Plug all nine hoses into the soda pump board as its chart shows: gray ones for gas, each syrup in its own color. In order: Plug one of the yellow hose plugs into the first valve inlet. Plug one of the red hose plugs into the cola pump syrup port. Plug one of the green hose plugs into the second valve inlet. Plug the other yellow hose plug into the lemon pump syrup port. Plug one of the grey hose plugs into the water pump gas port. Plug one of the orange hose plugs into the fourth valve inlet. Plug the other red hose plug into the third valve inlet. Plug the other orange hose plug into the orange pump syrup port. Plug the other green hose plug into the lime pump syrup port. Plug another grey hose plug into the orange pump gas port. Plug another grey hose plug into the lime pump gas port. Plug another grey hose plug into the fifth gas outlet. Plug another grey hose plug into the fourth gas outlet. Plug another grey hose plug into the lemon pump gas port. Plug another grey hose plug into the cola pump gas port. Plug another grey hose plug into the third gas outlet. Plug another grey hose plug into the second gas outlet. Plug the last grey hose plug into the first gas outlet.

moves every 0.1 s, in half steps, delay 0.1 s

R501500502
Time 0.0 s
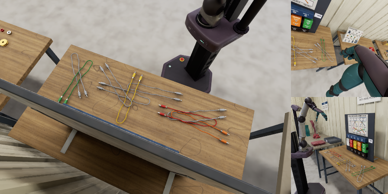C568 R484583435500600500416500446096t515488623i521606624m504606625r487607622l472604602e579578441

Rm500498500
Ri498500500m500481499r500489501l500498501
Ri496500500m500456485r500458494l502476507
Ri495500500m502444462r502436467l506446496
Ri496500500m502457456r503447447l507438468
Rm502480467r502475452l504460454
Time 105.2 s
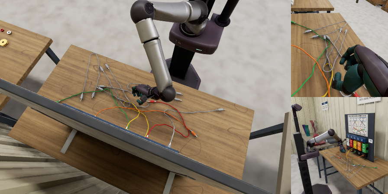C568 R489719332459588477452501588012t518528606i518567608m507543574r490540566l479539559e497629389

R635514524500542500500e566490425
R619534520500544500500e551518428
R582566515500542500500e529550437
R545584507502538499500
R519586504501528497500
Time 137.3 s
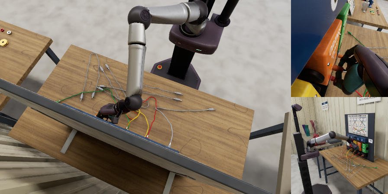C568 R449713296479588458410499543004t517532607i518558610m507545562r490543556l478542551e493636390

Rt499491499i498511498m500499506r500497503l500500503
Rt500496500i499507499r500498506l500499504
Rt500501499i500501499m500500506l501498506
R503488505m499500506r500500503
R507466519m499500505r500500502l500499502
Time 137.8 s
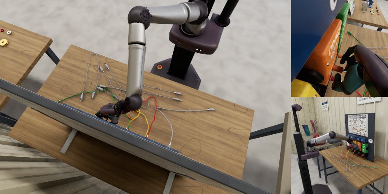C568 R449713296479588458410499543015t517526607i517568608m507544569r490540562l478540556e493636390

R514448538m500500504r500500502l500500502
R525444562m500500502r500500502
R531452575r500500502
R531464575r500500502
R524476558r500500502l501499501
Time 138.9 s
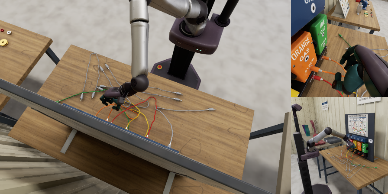C568 R456701313479588458410500543013t517527606i518567607m506544574r490540566l479539560e494620405

B500489500
B501476501
B501462501
B500450500
B500442500
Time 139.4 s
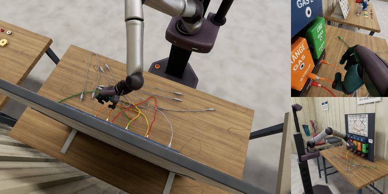C568 R448701316479588458410499543013t517527606i518567607m506544574r490540566l479539560e486620408

B500439501
B500439501
B500442501
B500449500
B500460500
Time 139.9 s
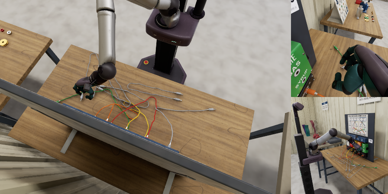C568 R418701328479588457410500543013t517527606i518567607m506544574r490540566l479539560e456620420

B500472500
B500486500
hold
hold
hold
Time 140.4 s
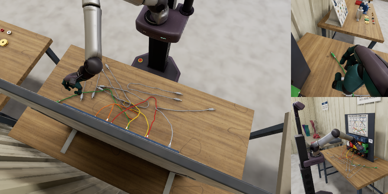C568 R406701333479588457410500543013t517527606i518567607m506544574r490540566l479539560e444620425

hold
hold
hold
hold
R482514504500508500500
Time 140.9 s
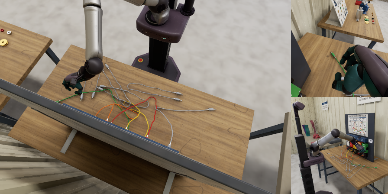C568 R407701333479588458410500543013t517527606i518567607m506544574r490540566l479539560e444620425

R459530509499516498500
R433548514499526498500
R420558515500532500500
R406566516500536500500
R400572518500538500500
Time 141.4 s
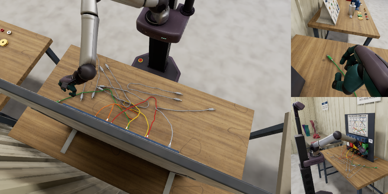C568 R394710335473588461418500557013t517527606i518567607m506544574r490540566l479539560e442627421

R398574519500540500500
R403576518501540502500
R415578515501540502500
R435578513499536503500
R463572509498530501500
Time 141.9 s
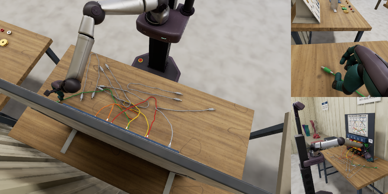C568 R372727338463589472439500579013t517527606i518567607m506544574r490540566l479539560e440647410

R486562504498522501500
R499538503500514500500
hold
R501502502
hold
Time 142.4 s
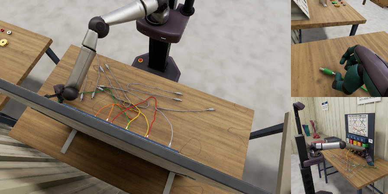C568 R369738339460588476450500587013t517527606i518567607m506544574r490540566l479539560e443661402

hold
R490512492
R478528483501498502500
R473544479
R475548483
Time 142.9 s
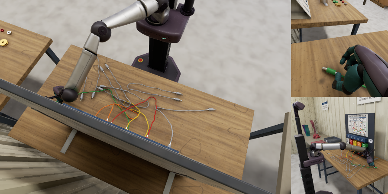C568 R366741337460589477449500586013t517527606i518567607m506544574r490540566l479539560e445665399

R485544491
R493536497
R500520500
hold
R502500503498500501500
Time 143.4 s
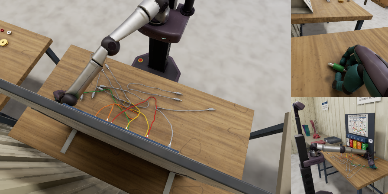C568 R363750335460588477449500586013t517527606i518567607m506544574r490540566l479539560e454681391

Rt500504500i500495500
hold
hold
Rt501502500i501495500
Ri501495500
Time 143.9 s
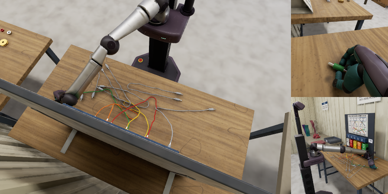C568 R363750335459588476449500586007t517531606i518563608m506544574r490540566l479539560e453680391

Rt500502500
Rt500503500i499500500
Rt500502498i500497498r500500499l500500499
Rt501506497i501493496m500500497r500500497l500500497
Rt501509495i502489494
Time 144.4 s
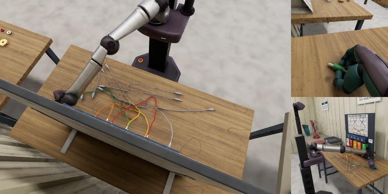C568 R363750335459588476449500586004t518533606i518559608m506544574r490540566l479539559e453680391

Ri502491495m500500497r500500497l501500497
Rt501510496i502490496m500500497r500500497l501501497
Rm500500497
Rm500500497r500500497l500500498
Ri501490494m500500497r500500497l500500498
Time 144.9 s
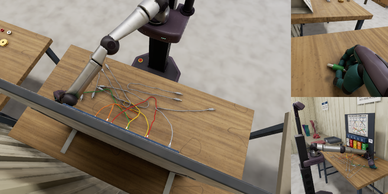C568 R363750335459588476449500586002t518534606i519558608m506544569r490540561l479540555e453680391

hold
Rm500500497r500501498l500501498
hold
hold
R503498505m500501498r499501499l500501499
hold
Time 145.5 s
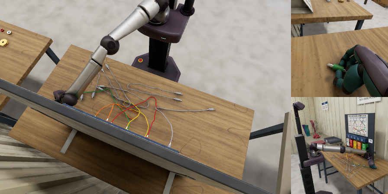C568 R363750335459588476449500586002t518534606i518558608m506544565r490540558l479540552e453680391

hold
Ri502490495r500501499l500501499
hold
hold
R504478502t501515492i503485491r500501500
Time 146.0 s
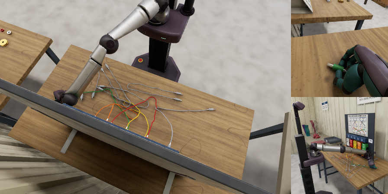C568 R363750336459588476449500586002t518534606i518558608m506545563r490542556l478542551e452679392

R504456502t502519488i504481487
R501426502500496500500t502520488
R505410504500490500500t503521488i504480487r500501499
R518394510500486500500
R541388519500482500500
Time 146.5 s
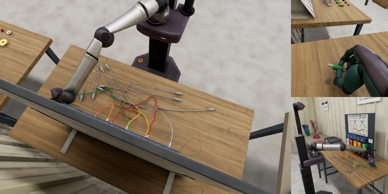C568 R363739335460588475447500585002t518534606i519558608m506545563r490543556l478542551e447668397

R567396529500478500500
R590410538502478499500e477374592
R606424542502478499500
R616432538501478497500
R623442527501478497500
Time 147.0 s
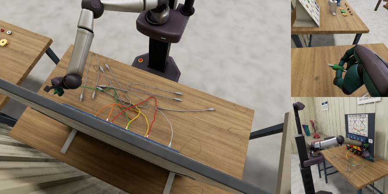C568 R378718342464588470435499576002t518534606i518557608m506545563r490543556l478542551e440639416

R627452515501478497500
R632464500502478499500
R634472487502480499500
R637480478502480499500e524466490
R635482474501480497500e523474483
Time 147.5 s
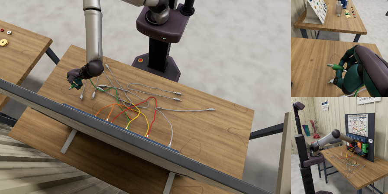C568 R406708344469588464423499564002t518534606i518557608m506545563r490543556l478542551e444621424

R633482475501480497500e523478481
R631484475501478497500e526480474
R617490464500474500500e523490469
R590500451500470500500
R519518441500472500500
